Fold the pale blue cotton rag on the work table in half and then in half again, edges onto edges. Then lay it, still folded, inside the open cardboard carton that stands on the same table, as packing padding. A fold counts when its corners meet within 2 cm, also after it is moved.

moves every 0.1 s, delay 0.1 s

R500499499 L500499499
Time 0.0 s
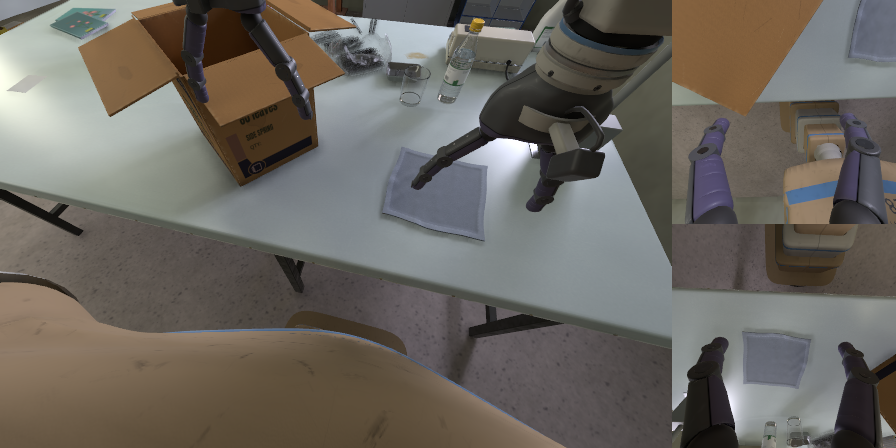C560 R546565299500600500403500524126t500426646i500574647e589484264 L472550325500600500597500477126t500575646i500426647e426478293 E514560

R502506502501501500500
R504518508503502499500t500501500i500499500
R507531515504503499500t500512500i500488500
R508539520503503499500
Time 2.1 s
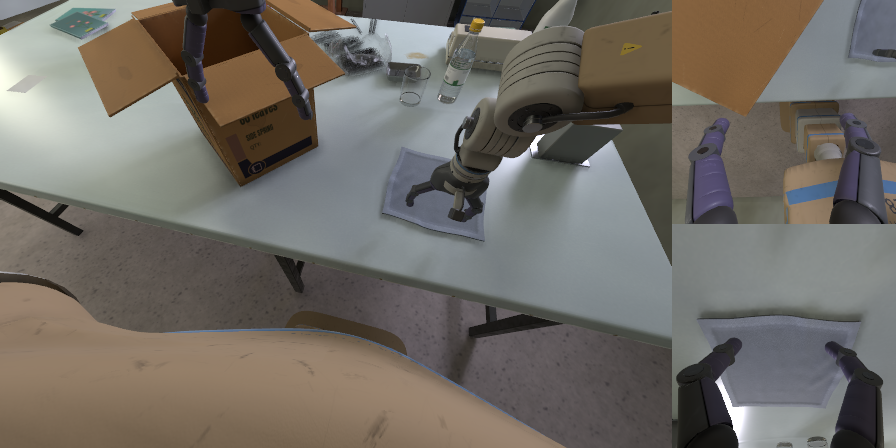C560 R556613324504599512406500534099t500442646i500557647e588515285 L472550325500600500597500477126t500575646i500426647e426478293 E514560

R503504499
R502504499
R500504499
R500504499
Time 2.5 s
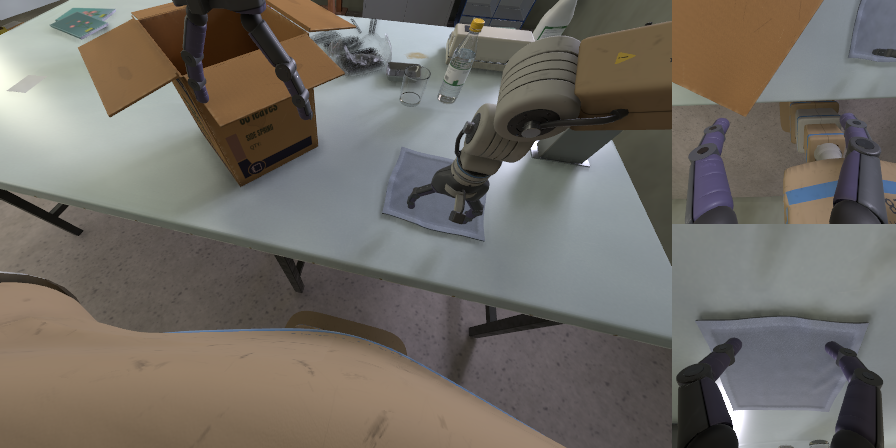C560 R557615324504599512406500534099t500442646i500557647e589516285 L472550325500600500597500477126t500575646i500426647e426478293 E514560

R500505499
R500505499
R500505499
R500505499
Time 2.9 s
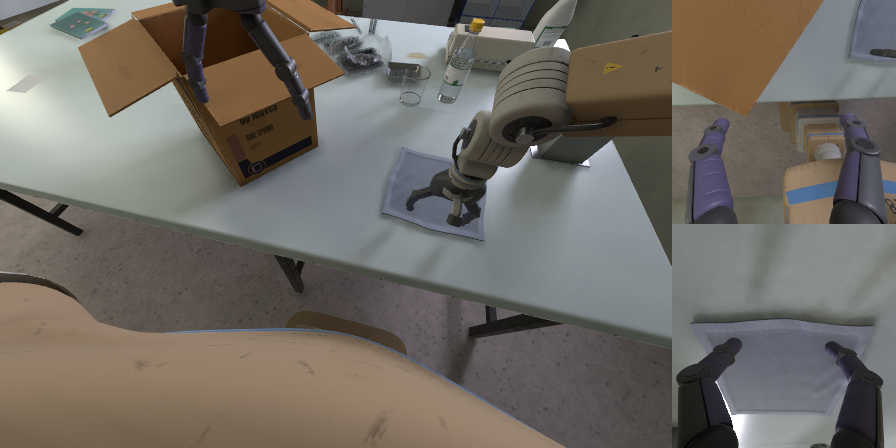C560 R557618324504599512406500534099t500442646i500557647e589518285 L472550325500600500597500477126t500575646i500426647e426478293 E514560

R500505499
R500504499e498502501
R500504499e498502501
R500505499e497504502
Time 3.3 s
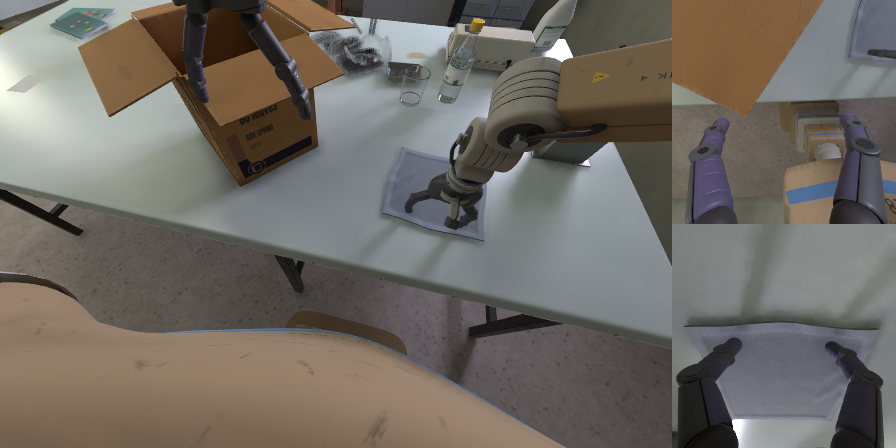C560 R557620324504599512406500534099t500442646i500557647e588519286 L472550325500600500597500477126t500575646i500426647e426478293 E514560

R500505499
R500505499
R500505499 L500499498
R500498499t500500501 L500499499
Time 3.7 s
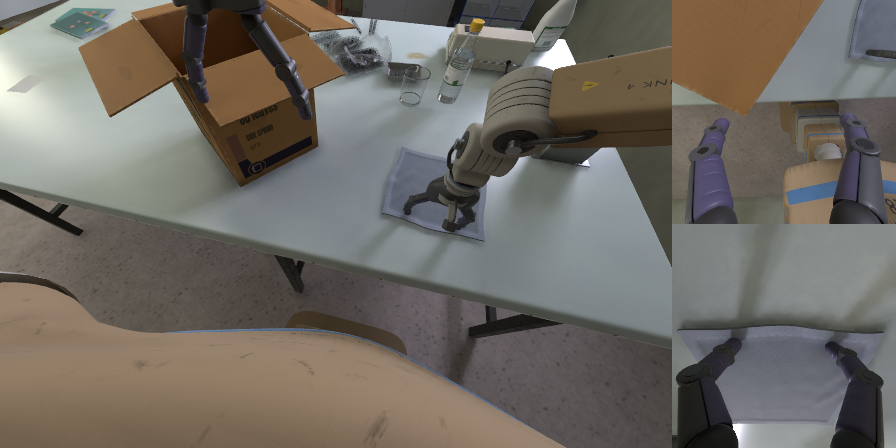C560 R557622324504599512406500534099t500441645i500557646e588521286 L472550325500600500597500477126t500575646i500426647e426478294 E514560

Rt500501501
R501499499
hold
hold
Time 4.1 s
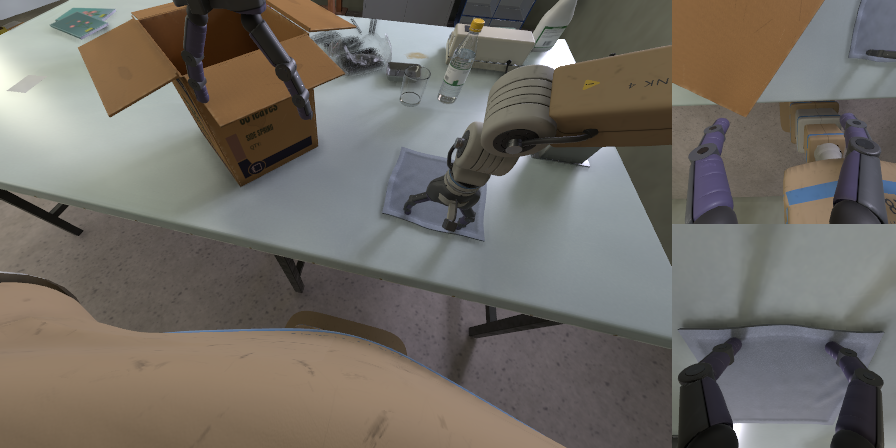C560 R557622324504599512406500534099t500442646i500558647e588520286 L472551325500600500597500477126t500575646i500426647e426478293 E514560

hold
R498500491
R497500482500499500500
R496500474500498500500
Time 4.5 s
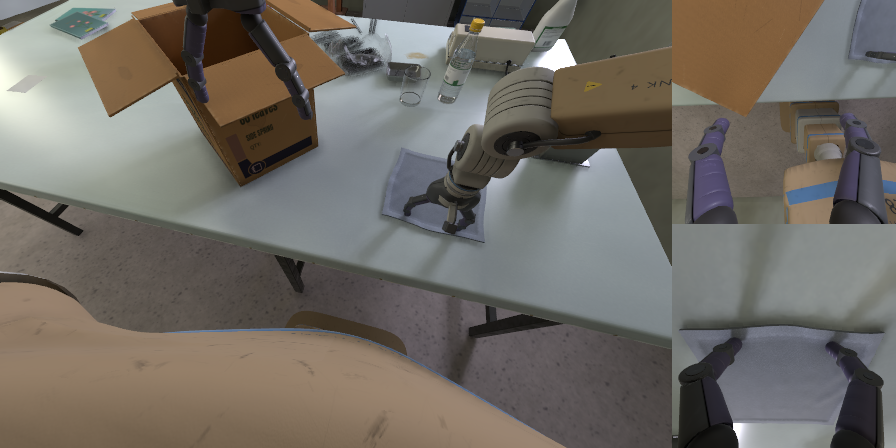C560 R557622321504599512406500533099t500442646i500558646e589520286 L472550325500600500597500477126t500575646i500426647e426478293 E514560

R494500470500497500500
R494500467500497500500
R494500467500497500500
R494500467500497500500e501497499
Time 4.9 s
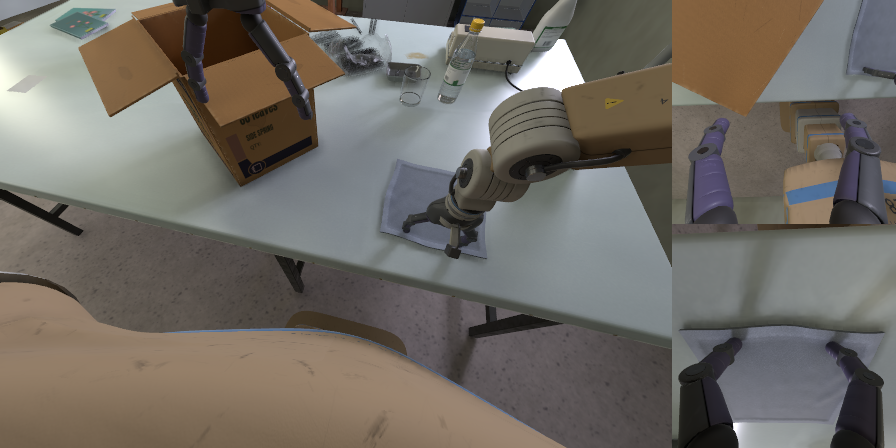C560 R555622309504599513404500529099t500442646i500558646e591519285 L472550325500600500597500477126t500575646i500426647e426478293 E514560

R494500469e498497500
R495500472499498500500e499498500
R495500477499498501500e499500500
R497500486e500501500
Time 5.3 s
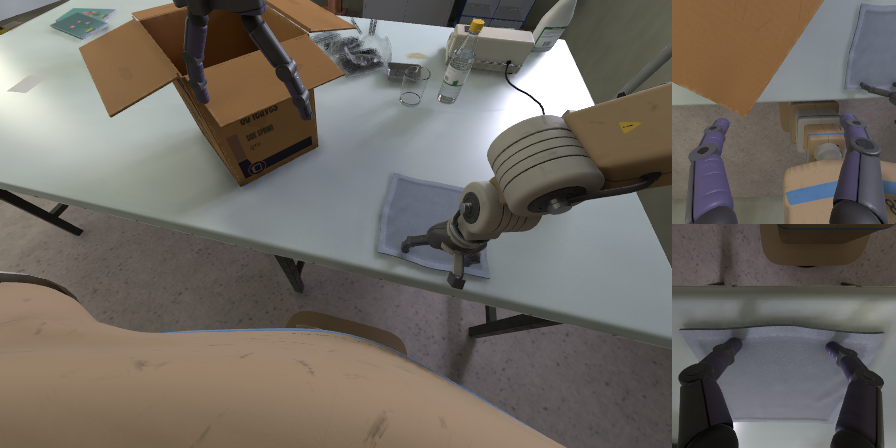C560 R552622298503599513404500526099t500442646i500558646e591517285 L472551325500600500597500477126t500575646i500426647e426478294 E514560

hold
hold
hold
R500488498500498500500t500500499i500499501
R501476497500496500500t500506499i500493500
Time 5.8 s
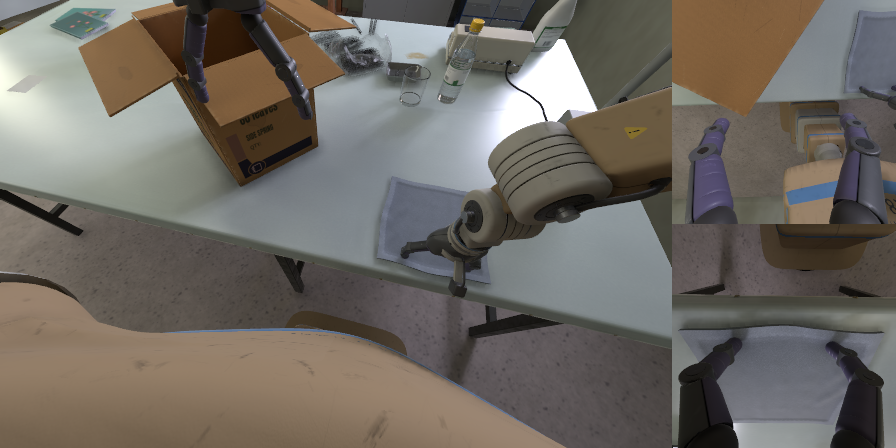C560 R552622297503599512403500526099t500442646i500558646e591516284 L472550325500600500597500477126t500575646i500426647e426478293 E514560

R505475497502491500500t500512500i500488500
R508482497503485499500
R510488497503482499500t500508501i500488500
R510491498503481500500t500504500i500488500
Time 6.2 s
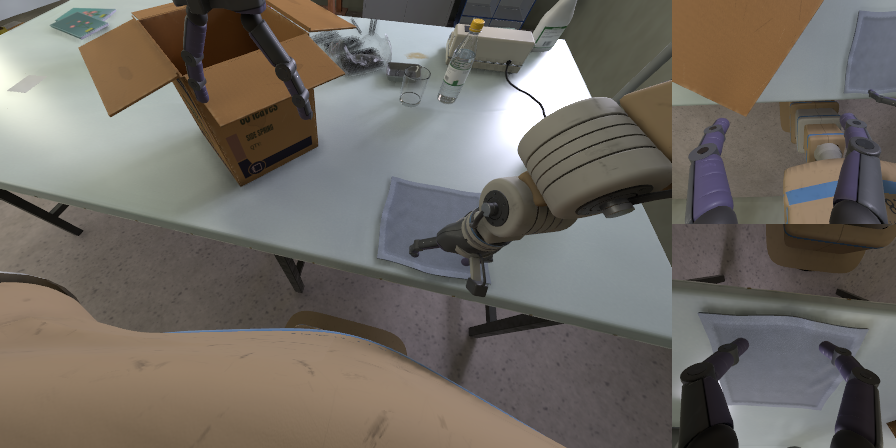C560 R554613296502599516400500510078t500453646i500547647e596510280 L472550325500600500597500477126t500575646i500426647e426478294 E514560

R510494498503482500500t500503500i500488500
R510494497503482500500t500505500i500488500
R510494497504482500500t500507500i500488500e520499488
R510495497504482501500t500511500i500495500e522499486
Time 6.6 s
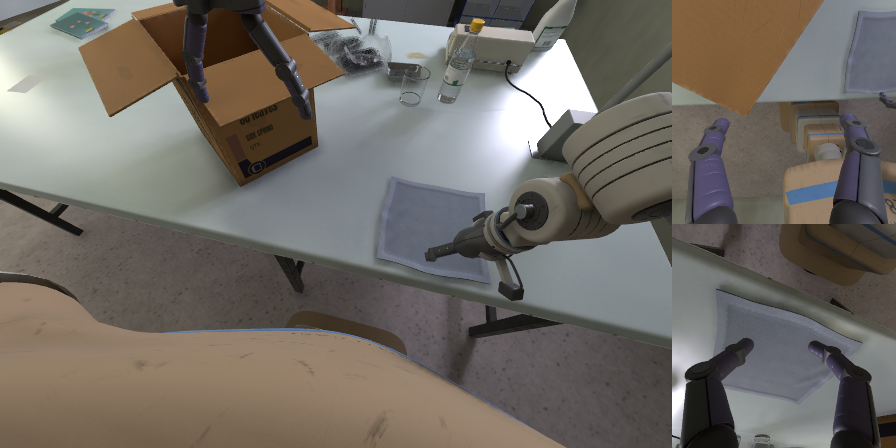C560 R558611296497598520401500483059t500458646i500533647e604509275 L472550325500600500597500477126t500575646i500426647e426478293 E514560

R510496497503482501500t500512500i500495500
R510496498503482501500t500508500i500499500
R510496498503481501500t500508498i500483496
R511496498503481502500t500504500i500498500
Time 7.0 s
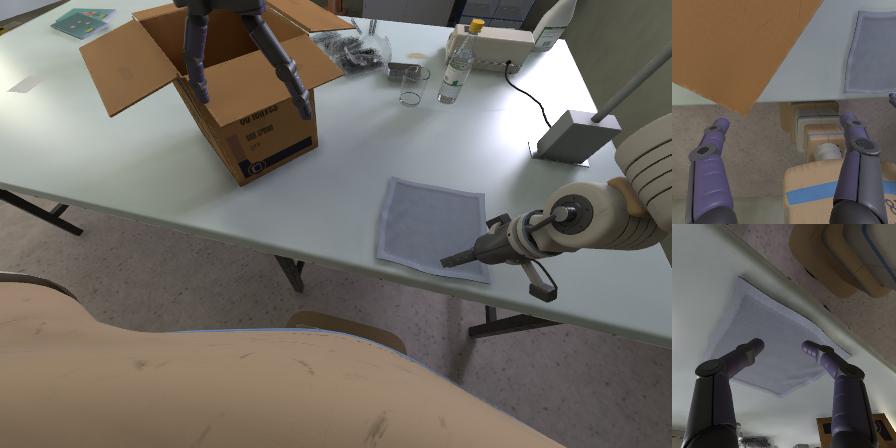C560 R562610295490597523409500459041t500470646i500528647e614510269 L472551325500600500597500477126t500575646i500426647e426478294 E514560

R511496497503481502500t500509498i500488497
R511497497503481502500t500501501i500506502
R510497498503482502500i500505501
R510497498503482502500e523516477
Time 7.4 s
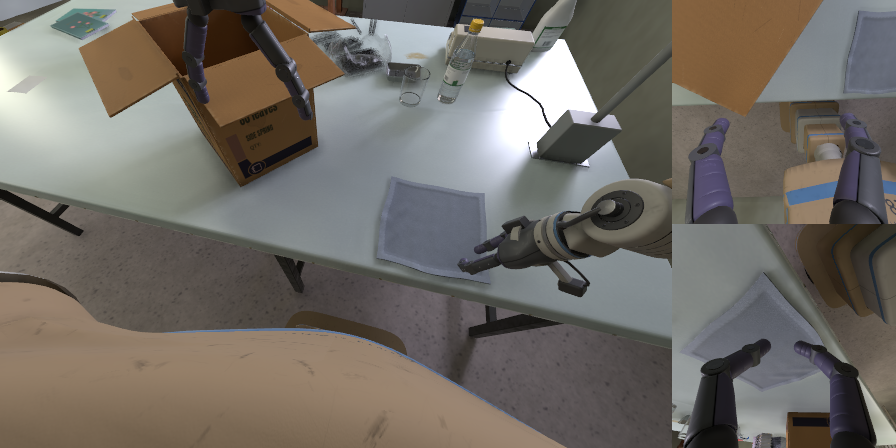C560 R567609295481595523424500436028t500476645i500521646e625514259 L472551325500600500597500477126t500575646i500426647e425478294 E514560

R511498498503482502500t500498500
R511499498502481502500
R511499498502481503500
R512500498502482503500
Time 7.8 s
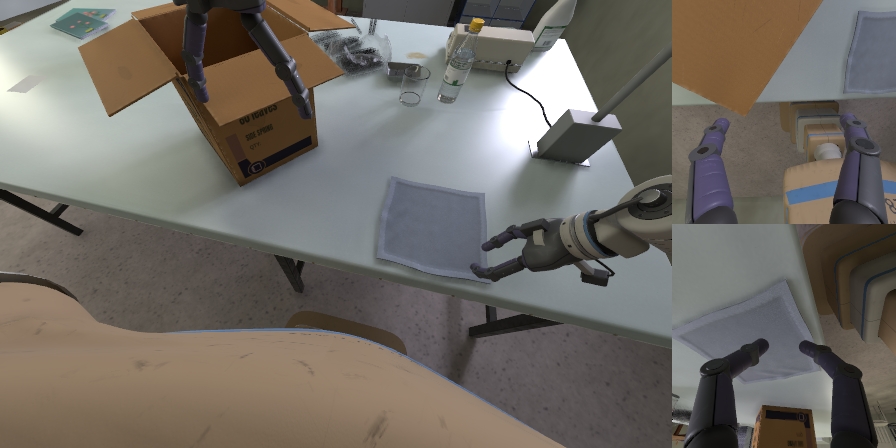C560 R571608294472594519443500418035t500474646i500526646e632519250 L472550325500600500597500477126t500575646i500426647e425478294 E514560

R514504498502482503500
R514507498502482503500
R514509498501484502500e505514494
R512509499501487502500
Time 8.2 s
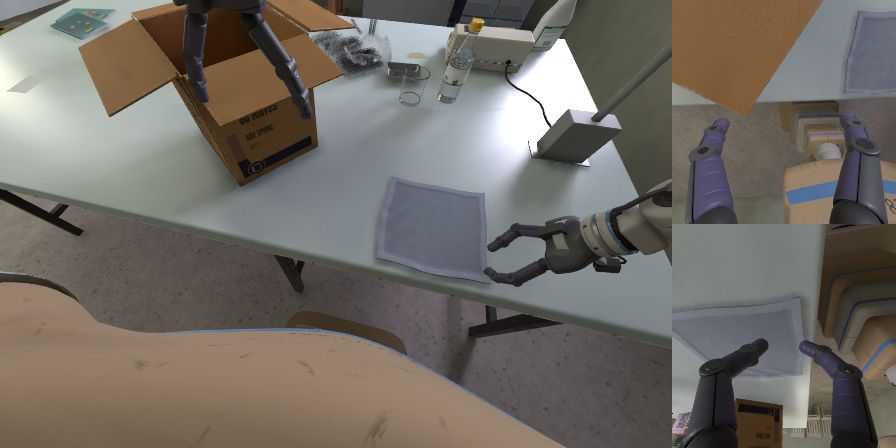C560 R577610293463592513466500406036t500473646i500526646e635524245 L472550325500600500597500477126t500575646i500426647e425478294 E514560

R506506499501492501500
hold
hold
R499498499
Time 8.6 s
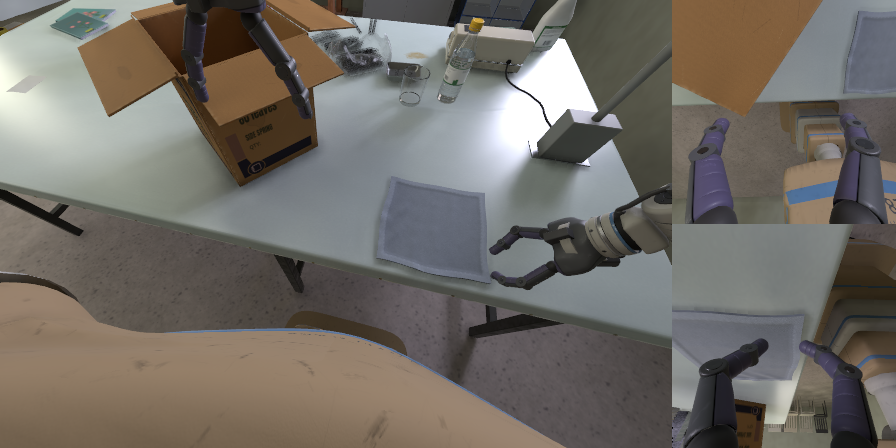C560 R579613293460591510475500403036t500473646i500526646e636526245 L472550325500600500597500477126t500575646i500426647e425478294 E514560

hold
hold
R499498499
R498497499
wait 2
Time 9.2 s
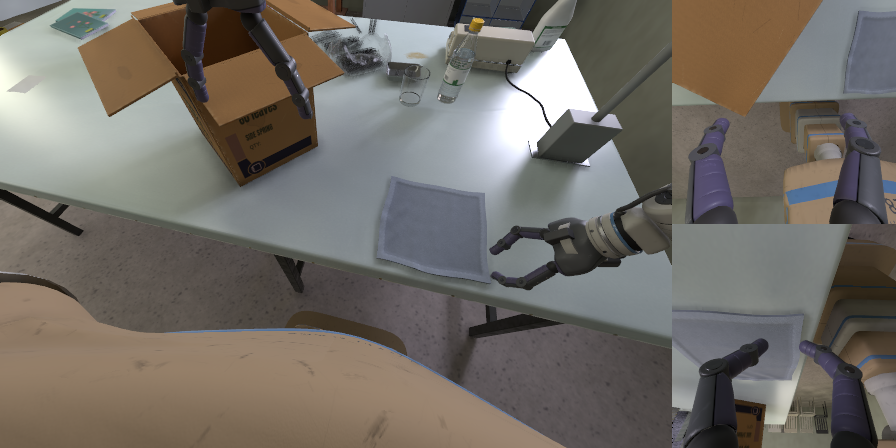C560 R579612293461591510475500403036t500473646i500526646e636526244 L472550325500600500597500477126t500575646i500426647e426478294 E514560

hold
R500506501
R500513503
R501519504
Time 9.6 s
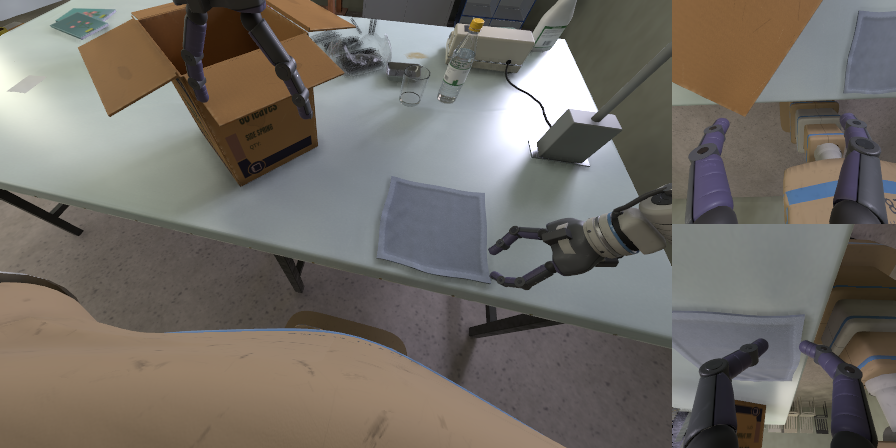C560 R580615294461591510475500403036t500473646i500526646e636527246 L472550325500600500597500477126t500575646i500426647e426478294 E514560

R500520504
R500516502
R499510500
hold
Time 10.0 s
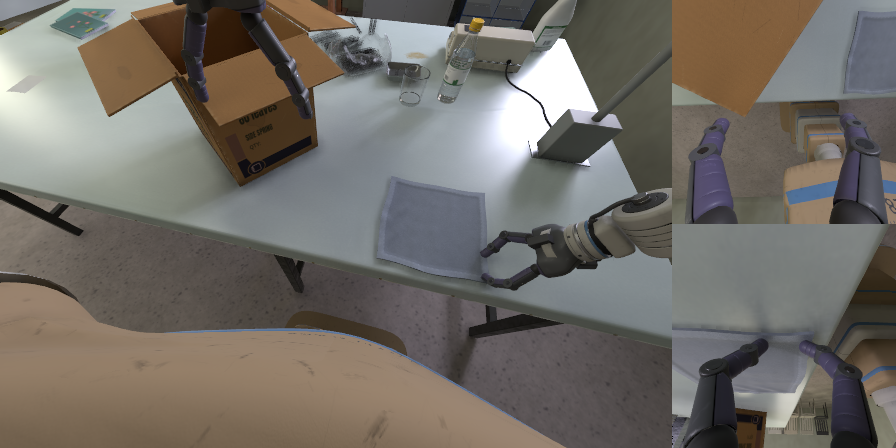C560 R580622295460591510475500403035t500474646i500526646e635531248 L472550325500600500597500477126t500575646i500426647e425478293 E514560

R499502499
Rt500504501i500496501
hold
Rt500504500
Rt500503499i500495499
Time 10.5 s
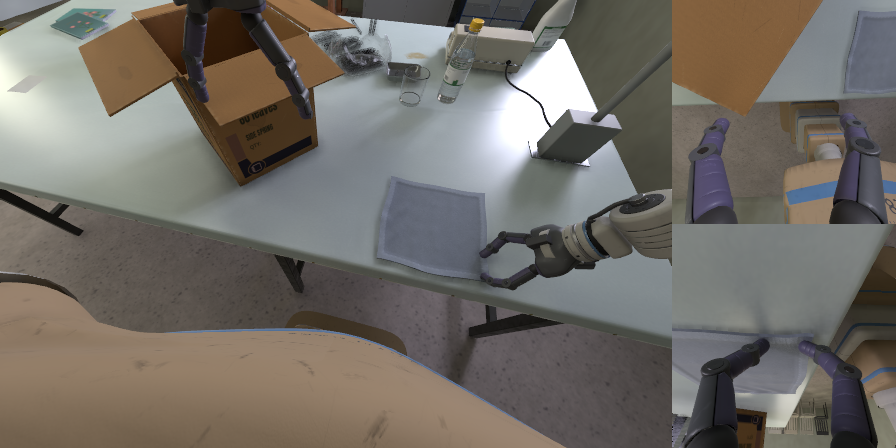C560 R580622296460591511475500403031t500476646i500524647e635531248 L472550326500600500597500477126t500575646i500426647e426478294 E514560

Rt500509497i500488496
R500502498t500513496i500482494
Rt500512496i500484494
Rt500509497i500488496
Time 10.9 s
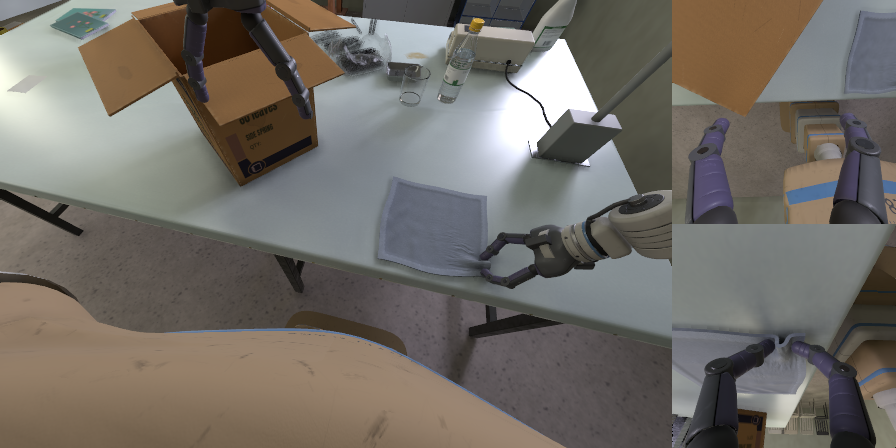C560 R580622295461591511475500403009t500486643i500511643e635531248 L472550325500600500597500477126t500575646i500426647e426478294 E514560

Rt500508498i500490497
hold
Rt500507498
R499500498499500500500t500508498i500491498
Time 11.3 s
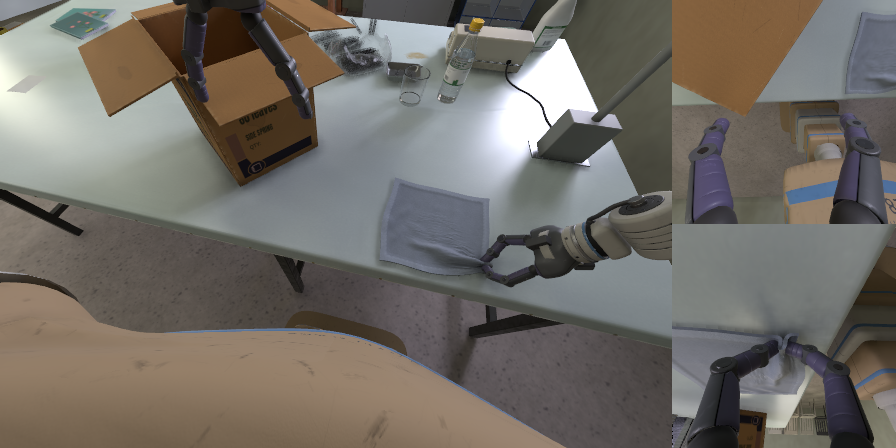C560 R580622295461591510475500403003t500488644i500507643e635531248 L472550325500600500597500477126t500575646i500426647e426478294 E514560

Ri500491497
hold
Rt500509497i500490496
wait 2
R496492499499500499500t500509497i500489496
R492483499499500497500
R487474502499500496500t500510496
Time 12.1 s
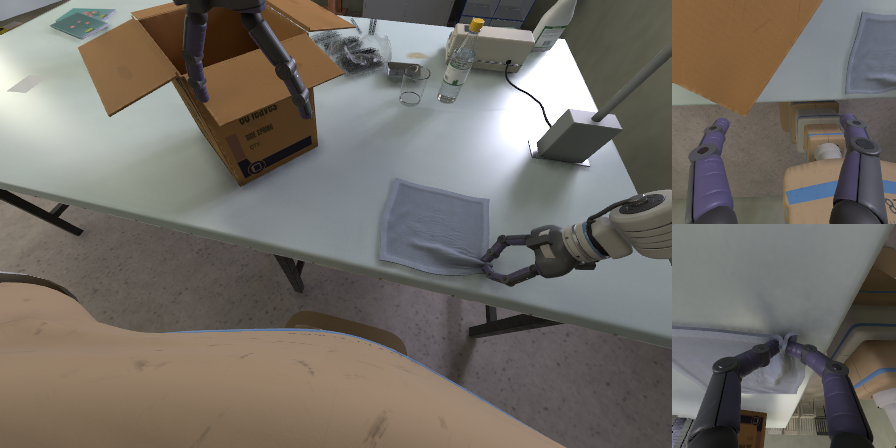C560 R579621295461592510475500403002t500489644i500508643e634529249 L472550325500600500597500477126t500575646i500426647e425478294 E514560

R483468503498500495500i500488495
R479468505498500494500
R475471506498500493500e477473527
R471475507498500492500
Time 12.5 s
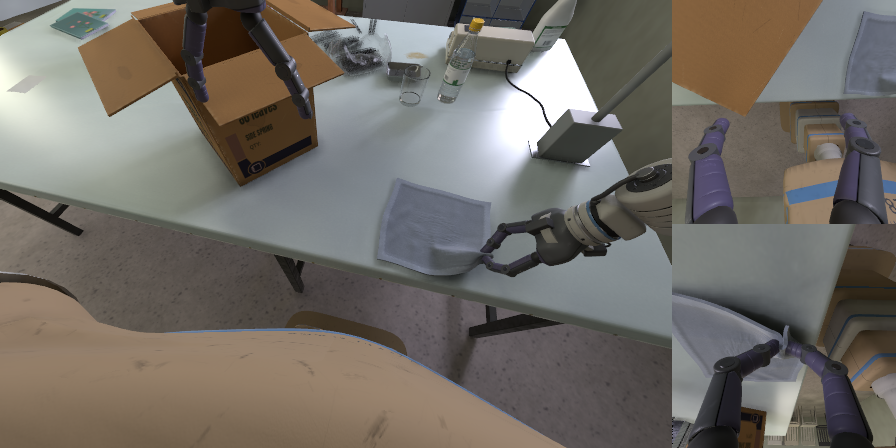C560 R573609297469595508475500403002t500489645i500508644e629520256 L472550325500600500597500477126t500575646i500426647e426478294 E514560

R468479507497499492500t500511496
R465485508497500492500
R463490509498500492500
R463496508498500492500t500511495i500487494
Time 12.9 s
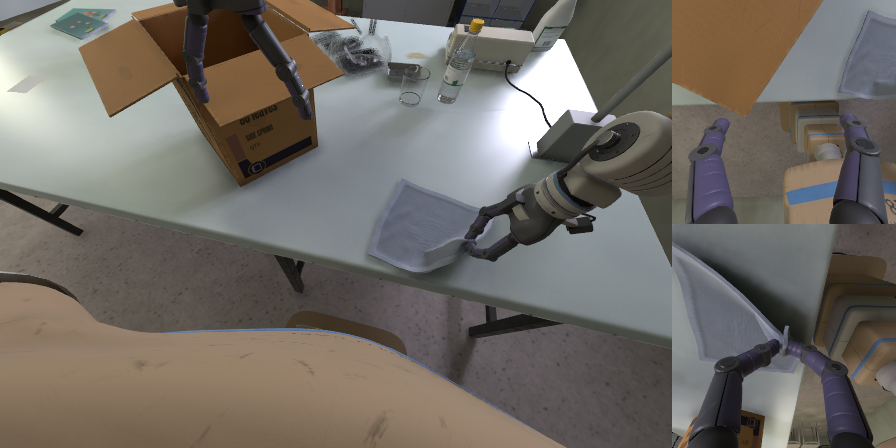C560 R560602300480598505475499403002t500489645i500508644e613512270 L472551325500600500597500477126t500575646i500426647e426478294 E514560

R464502508498500492500i500486494
R465509508498500492500
R467515507498500492500e449504525
R470520507498500493500
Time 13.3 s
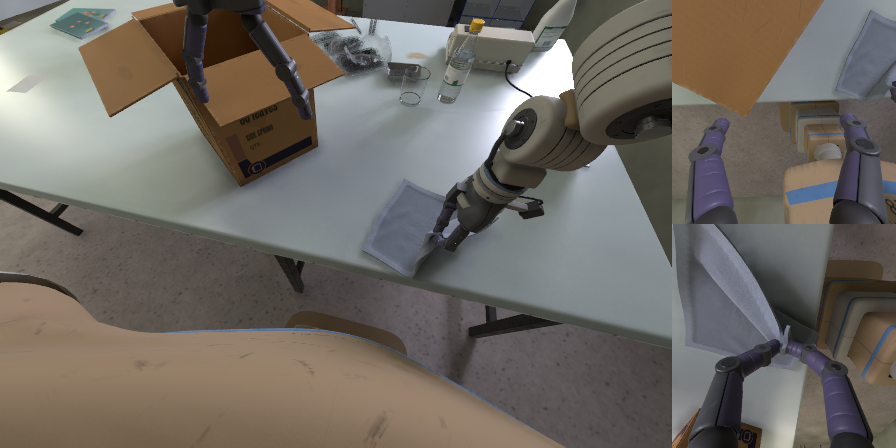C560 R546604304492600501475499403002t500489645i500508644e593511282 L472551325500600500597500477126t500575646i500426647e426478293 E514560

R474523506499500493500
R480522504499500494500
R486519502500500495500
R493510501
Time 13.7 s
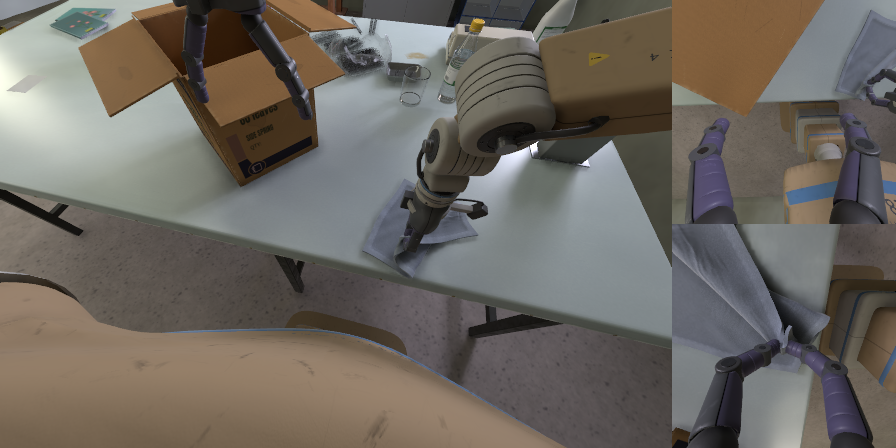C560 R536614306502600498475499403002t500489645i500508644e576517287 L472551325500600500597500477126t500575646i500426647e426478293 E514560

hold
R501499499500500500500
hold
hold
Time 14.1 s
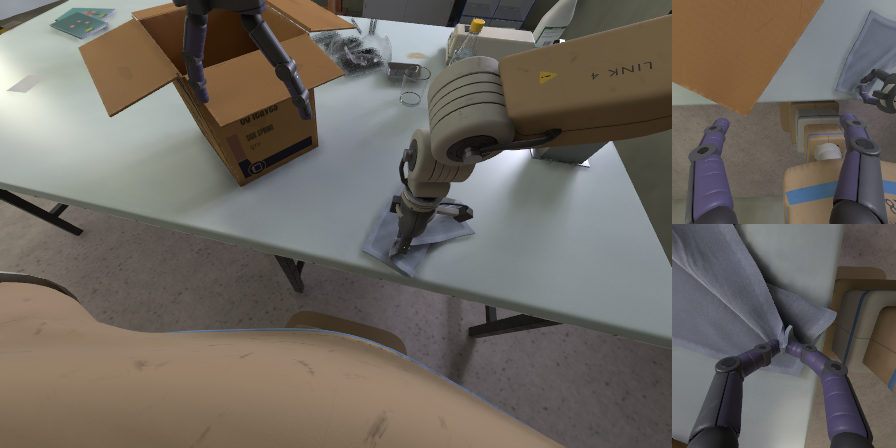C560 R535616307503600499475500403002t500489645i500508644e575518288 L472551325500600500597500477126t500575646i500426647e426478293 E514560

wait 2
R501499499
R502499499
hold
R501499498
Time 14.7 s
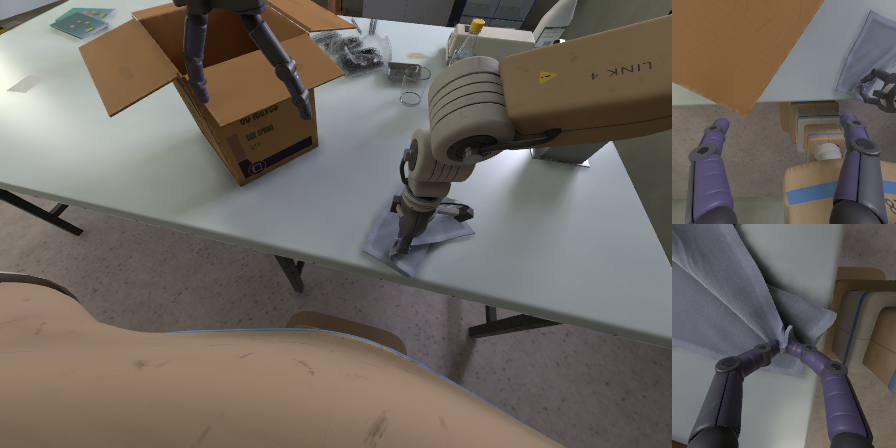C560 R535616306503600499475500403002t500489645i500508644e576518288 L472551325500600500597500477126t500575646i500426647e426478293 E514560

hold
hold
R496500498
R493500497
R490501496
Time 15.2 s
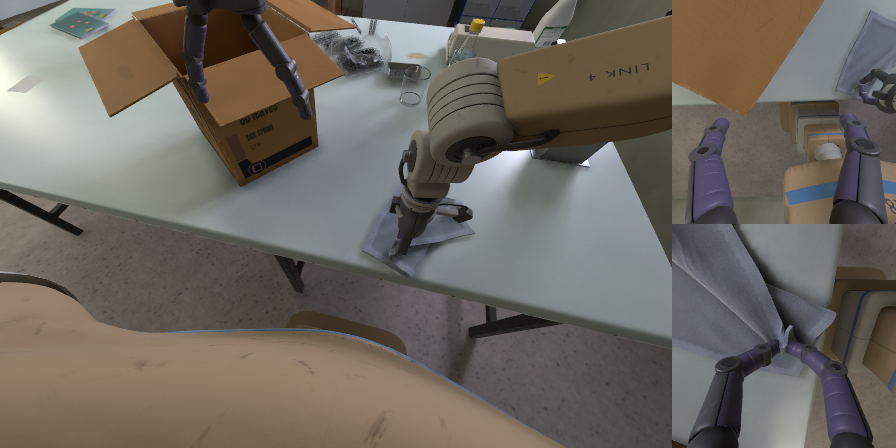C560 R534616306503600499475500403002t500489645i500508644e574518288 L472551325500600500597500477126t500575646i500426647e426478293 E514560

R491500496
R495500497t500507497i500491497
Rt500500499i500501500
R500499498t500495501i500507502
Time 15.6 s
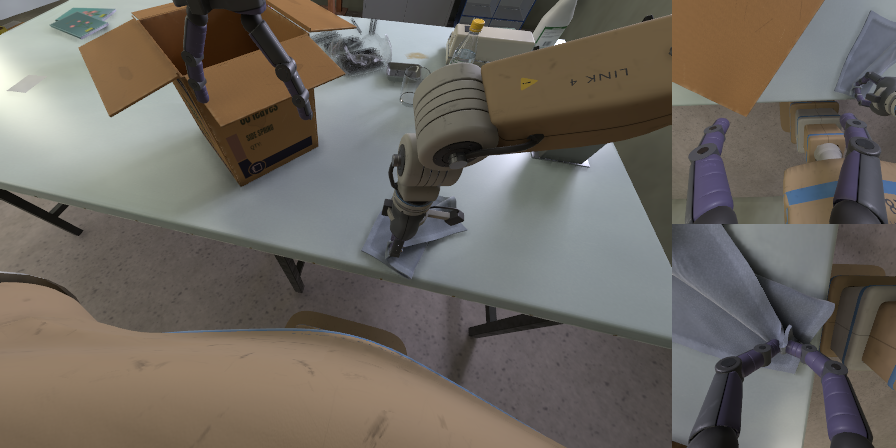C560 R531617305503600499475500403003t500488645i500508644e572519288 L472551325500600500597500477126t500575646i500426647e426478293 E514560

Rt500495501i500508503
Rt500495501i500508503
Rt500493500i500508501
R501498499t500492500i500509500
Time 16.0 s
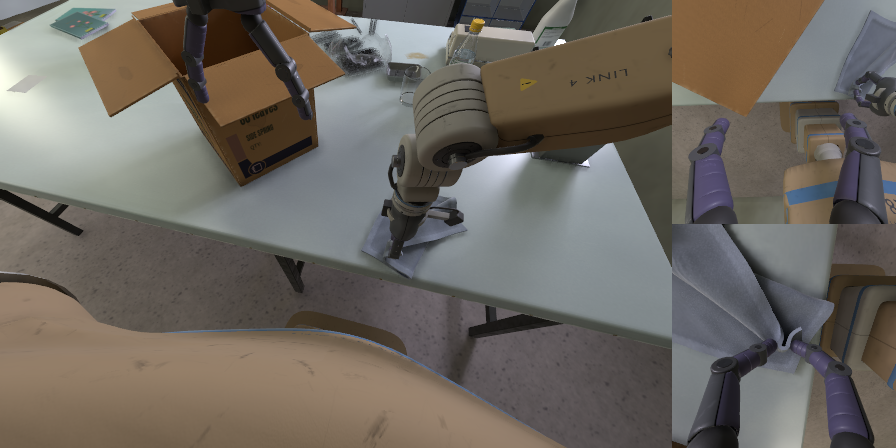C560 R531617305503600499475500403018t500482646i500517647e572519288 L472551325500600500597500477126t500575646i500426647e426478293 E514560

R501497499t500496500i500504500
R501494499t500494500i500506500
R500492499t500496500
R500487499
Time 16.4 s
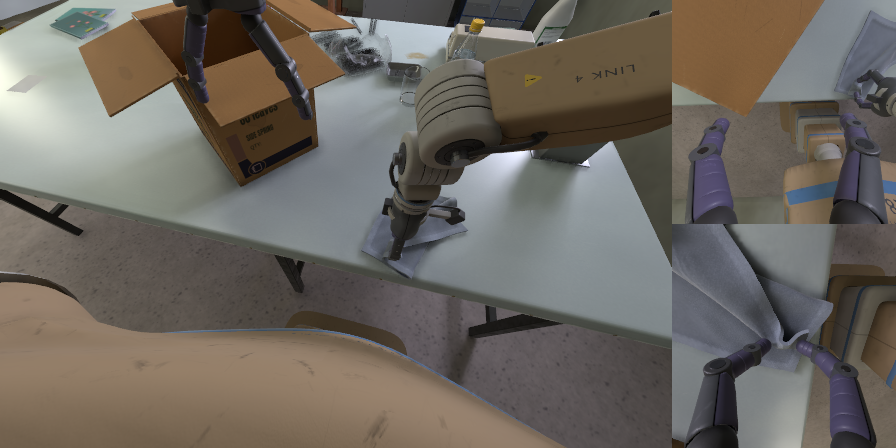C560 R531615305503600499475500403033t500475646i500524647e573518288 L472551325500600500597500477126t500575646i500426647e426478293 E514560

R503482500500501501500
R515480503501506503500
R528482507502511506500
R537485509503514508500
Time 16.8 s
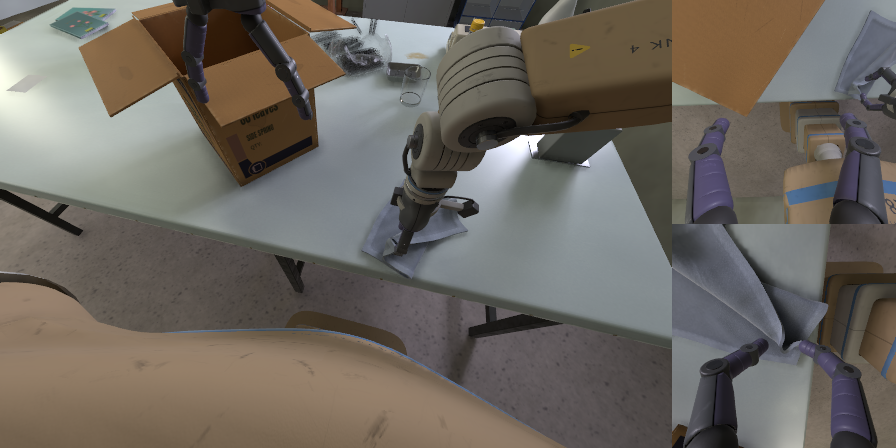C560 R537608307499600500467500406035t500473646i500525647e582514286 L472551325500600500597500477126t500575646i500426647e426478293 E514560

R539490510504516509500
R539493510505517508500e549502482
R538496509505516508500e546503479
R537498508505516508500
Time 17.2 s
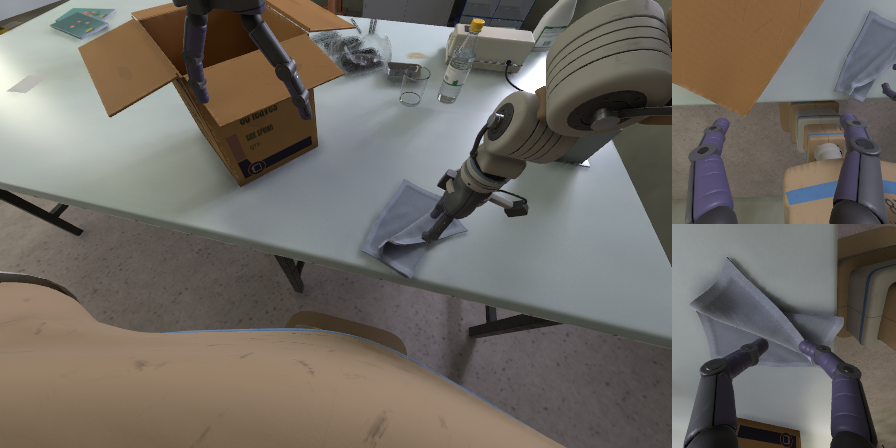C560 R552605312487599508446500416035t500473646i500525647e603514278 L472551325500600500597500477126t500575646i500426647e426478293 E514560

R536501507506516508500
R536503506506517507500
R536505505506517506500
R530504505506514505500
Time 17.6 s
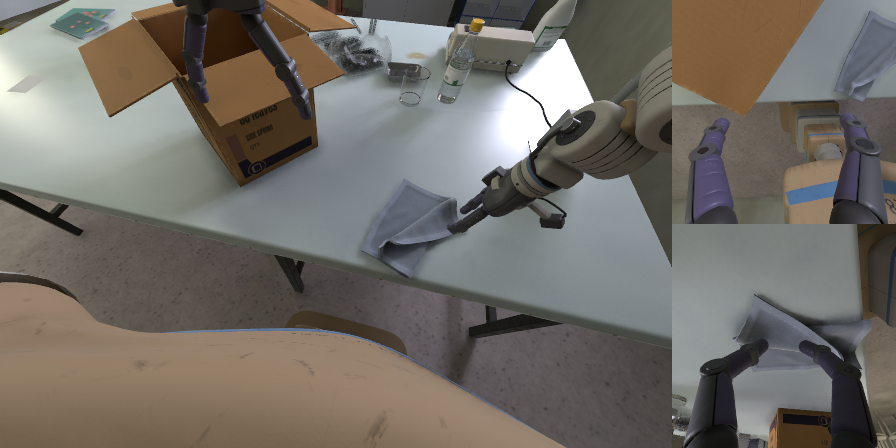C560 R567606315480596520428499431035t500473646i500525647e619519268 L472550325500600500597500477126t500575646i500426647e425478294 E514560

R524504504505511504500
R513501502503506502500
hold
R499498500501501500500
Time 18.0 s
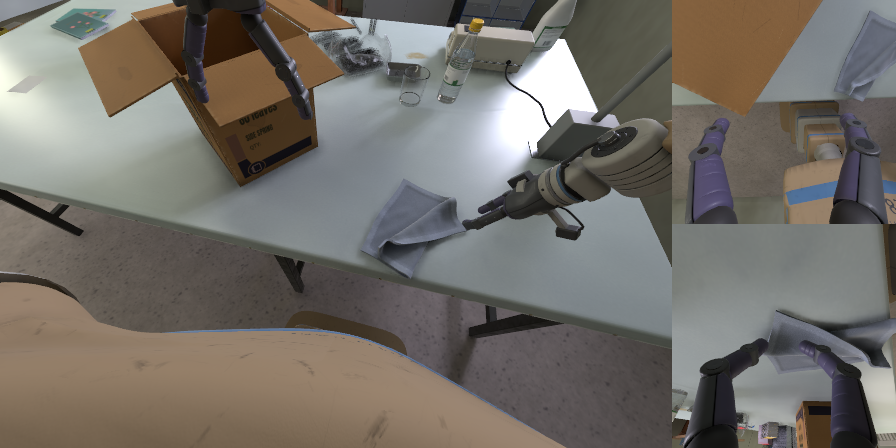C560 R573608317479594526421499438035t500473646i500525647e625522263 L472550325500600500597500477126t500575646i500426647e425478294 E514560

hold
hold
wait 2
R498499499
R497498499
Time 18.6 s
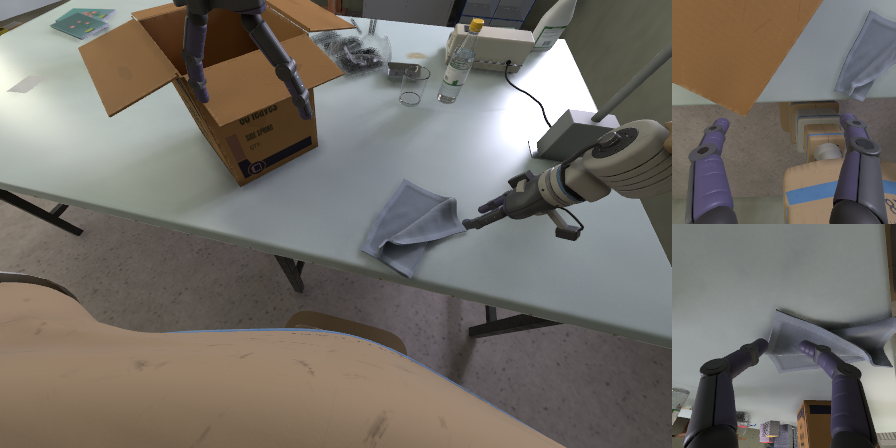C560 R573608317479594527421500439035t500473646i500525647e625522262 L472550325500600500597500477126t500575646i500426647e425478294 E514560

hold
hold
hold
R497506501
R494513503
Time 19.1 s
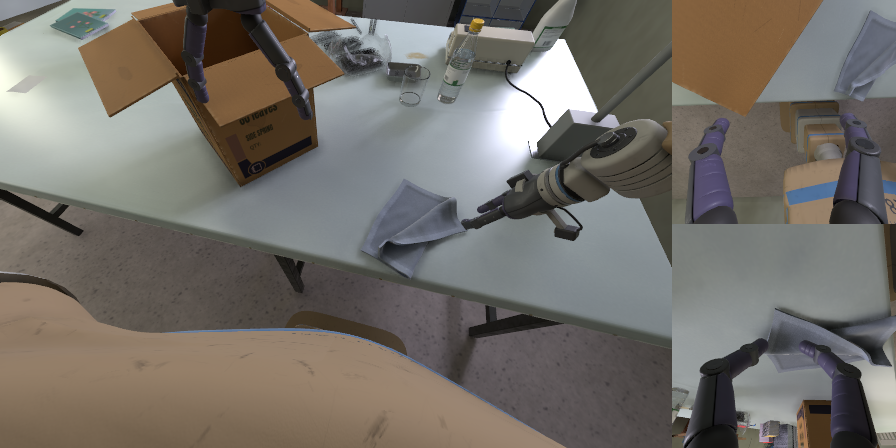C560 R573608317479594527421500439035t500473646i500525647e624522263 L472550325500600500597500477126t500575646i500426647e425478294 E514560

R491520504
R490522504e491511513
R491523504
R492521502500500499500
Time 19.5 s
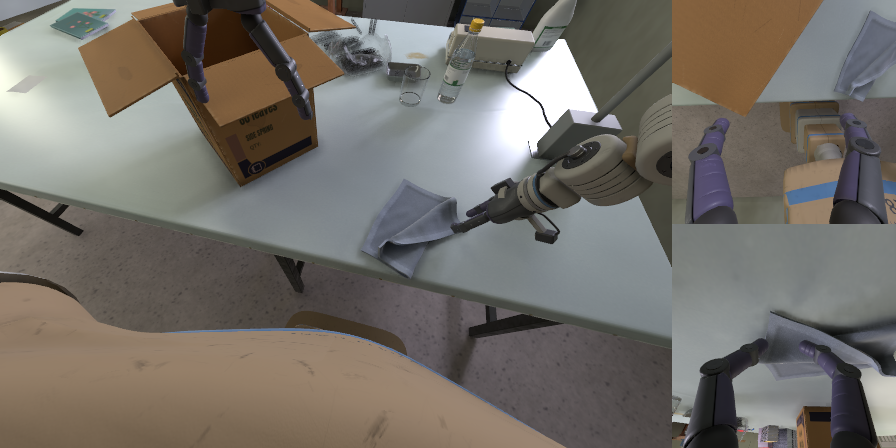C560 R569617319479594527421500439035t500473646i500525647e621527268 L472550325500600500597500477126t500575646i500426647e426478293 E514560

R496516501
R498510500
R500504499
R500503499t500505500i500496500
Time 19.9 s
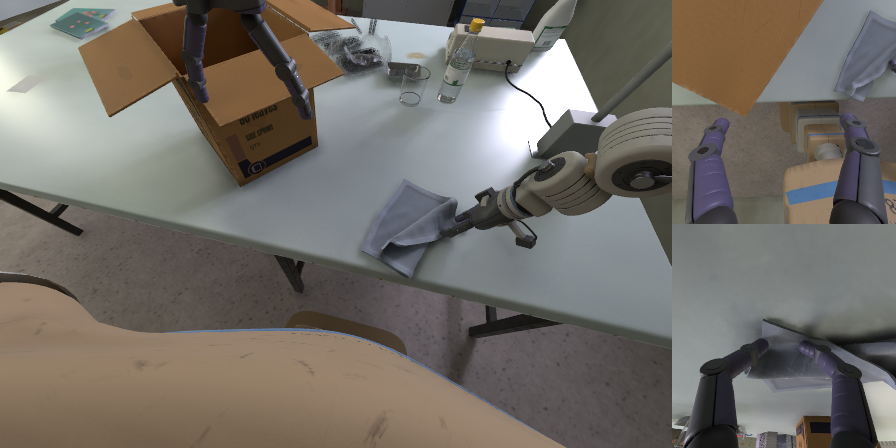C560 R568622320479594527421500439035t500474646i500525646e620530270 L472550325500600500597500477126t500575646i500426647e426478294 E514560

Rt500505499i500493499
Rt500510497i500486496
Rt500513496i500480494
hold
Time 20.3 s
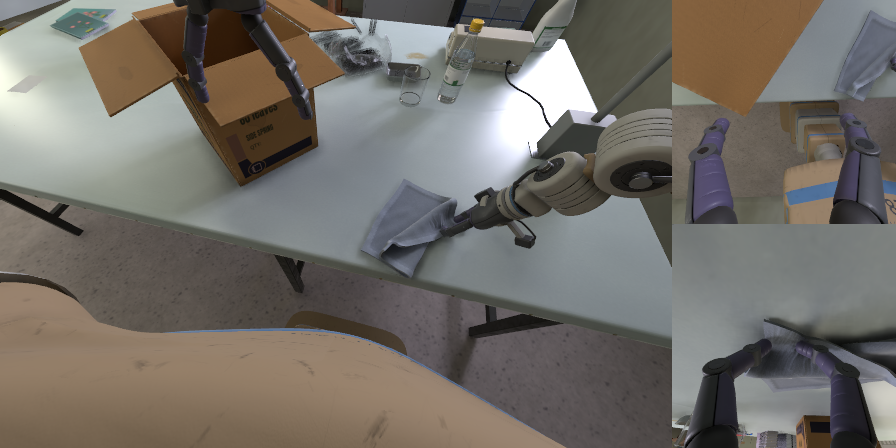C560 R568622320479594527421500439019t500481644i500516644e620530270 L472551326500600500597500477126t500575646i500426647e426478294 E514560

Rt500509498i500488496
Rt500507499i500492498
Ri500492498
Rt500507498
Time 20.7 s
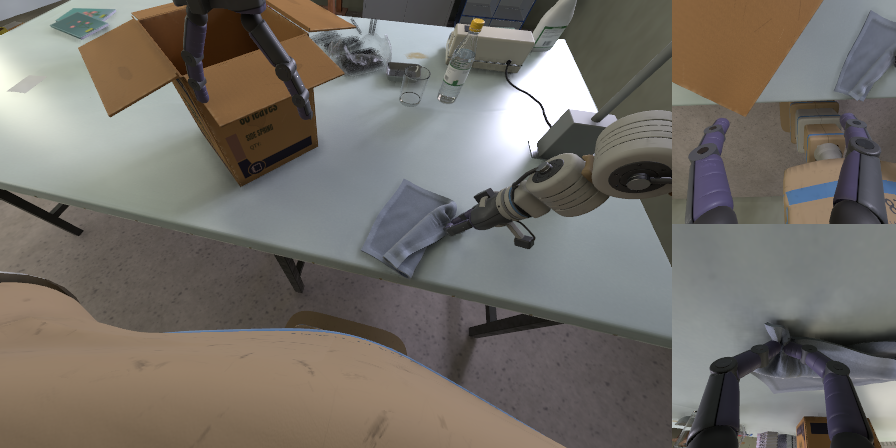C560 R568623320479594527421501439002t500489644i500507643e619530270 L472550325500600500597500477126t500575646i500426647e426478294 E514560

Rt500508498i500491497
Ri500490496
hold
Rt500509497i500489496
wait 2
Ri500488495
Rt500510496
hold
R499497498
R499490498
R498480500498500500500
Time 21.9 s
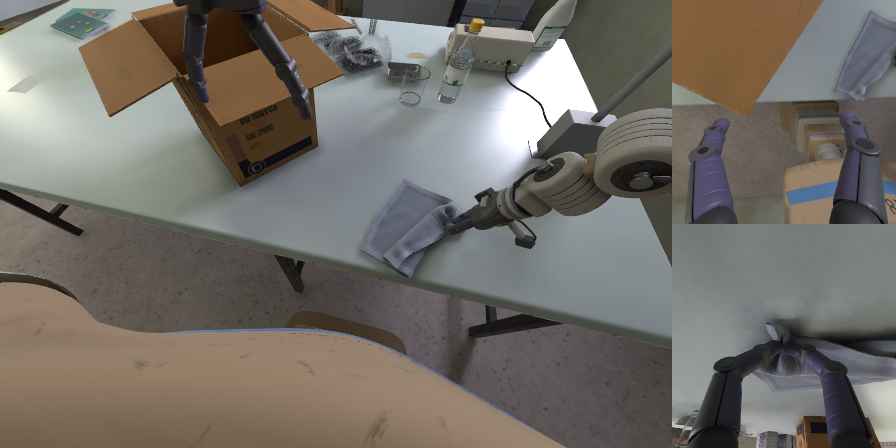C560 R568621320480594527421500439001t500489644i500507644e619529270 L472550325500600500597500477126t500575646i500426647e426478293 E514560

R496472503498498499500i500487495
R492469508497496498500
R488470513495493496500t500510496i500487494
R485475517493491494500
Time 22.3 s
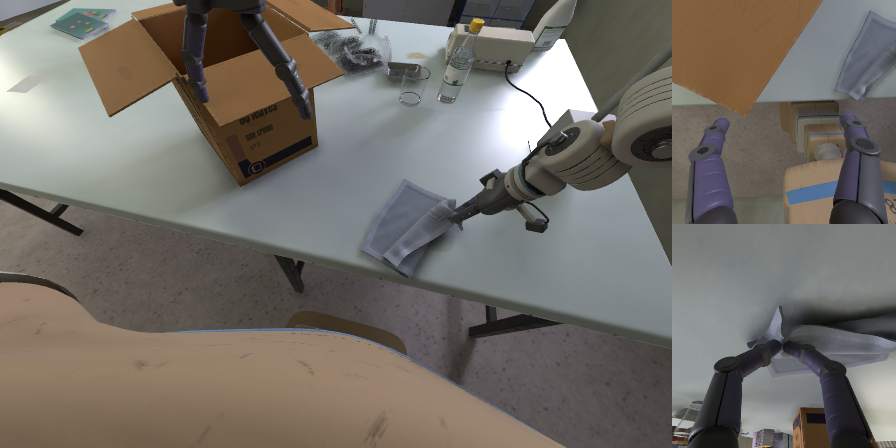C560 R565610323481596521424499434001t500489645i500506644e614522273 L472550325500600500597500477126t500575646i500426647e425478294 E514560

R482484521492489493500t500511496i500487494
R479492524492487492500
R479501524493487491500t500511495
R480509522494488491500t500511495i500486493
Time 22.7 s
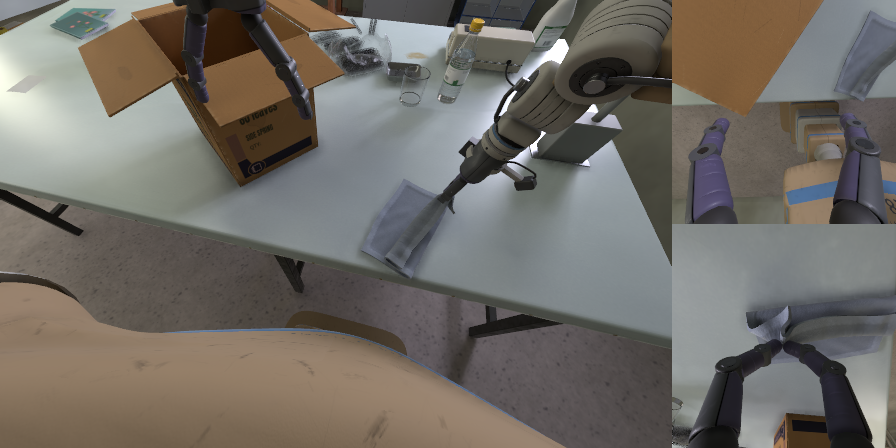C560 R558607332489599508437499422001t500489645i500507644e594518284 L472550325500600500597500477126t500575646i500426647e426478293 E514560

R482516519495489492500
R485519516496491493500
R489519512498494495500
R494514507500496497500
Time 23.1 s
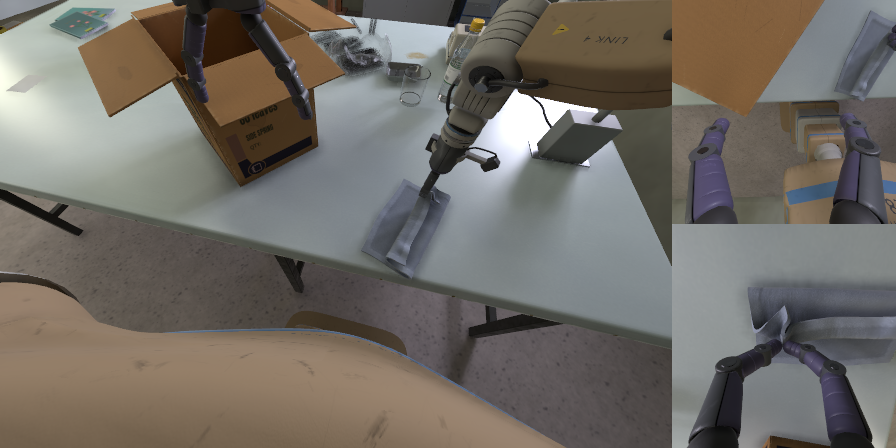C560 R552614339498600500447499415001t500490645i500507644e572525289 L472550325500600500597500477126t500575646i500426647e426478293 E514560

hold
hold
hold
hold
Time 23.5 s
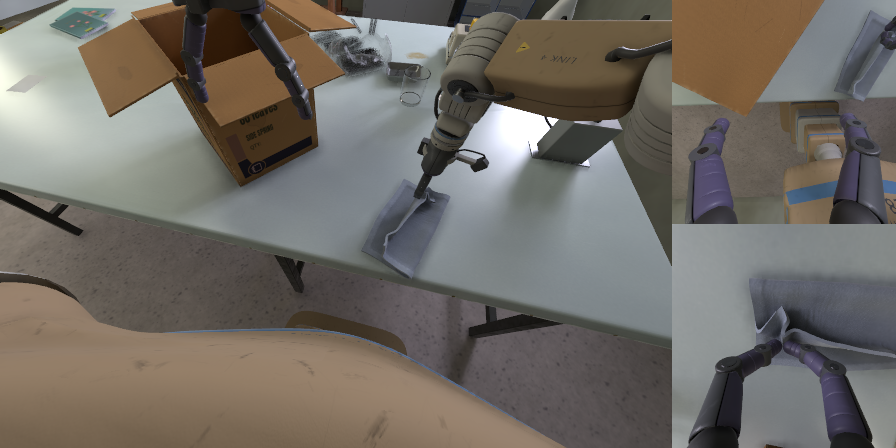C560 R551616340499600500449500414001t500490645i500507644e570527290 L472550325500600500597500477126t500575646i500426647e426478293 E514560

hold
R501499498
R502499497
hold
